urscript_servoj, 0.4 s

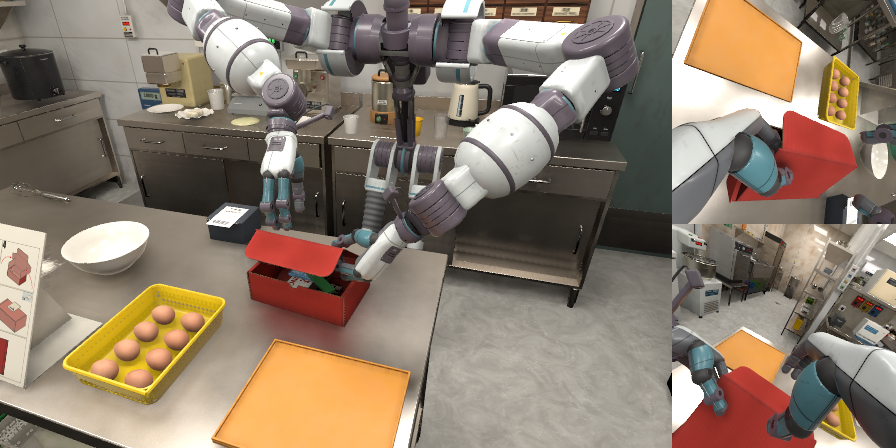R joints 130 32 -124 109 52 -45 92, 755 -12 1046, 7 15 -99, 99 14 9, 75, tips 21 10 153, 30 106 154, 5 106 154. L joints 116 43 -128 90 154 -32 47, 721 77 951, -35 -90 -27, -61 -1 79, 3, tips 22 -46 152, 29 -70 154, 6 -69 153. Torso joints 504. Base. Camera 1443 409 1464, -79 -37 -49, -41 91 -2
servoj([2.2719, 0.5613, -2.1622, 1.8941, 0.9070, -0.7870, 1.6138]) # right
rq_move(94) # right
set_thumb([0.021, 0.010, 0.153]) # right
set_index([0.030, 0.106, 0.154]) # right
set_middle([0.005, 0.106, 0.154]) # right
servoj([2.0253, 0.7476, -2.2298, 1.5724, 2.6930, -0.5511, 0.8163]) # left
rq_move(249) # left
set_thumb([0.022, -0.046, 0.152]) # left
set_index([0.029, -0.070, 0.154]) # left
set_middle([0.006, -0.069, 0.153]) # left
set_torso([0.504])
set_base([0.000, 0.000, 0.0000])

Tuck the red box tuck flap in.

servoj([2.2364, 0.5616, -2.1589, 1.8881, 0.8671, -0.7876, 1.6308]) # right
rq_move(93) # right
servoj([2.0254, 0.7457, -2.2306, 1.5697, 2.6933, -0.5539, 0.8173]) # left
rq_move(255) # left
set_thumb([0.023, -0.065, 0.145]) # left
set_index([0.030, -0.060, 0.150]) # left
set_middle([0.007, -0.058, 0.148]) # left
set_base([0.000, 0.000, -0.0001])
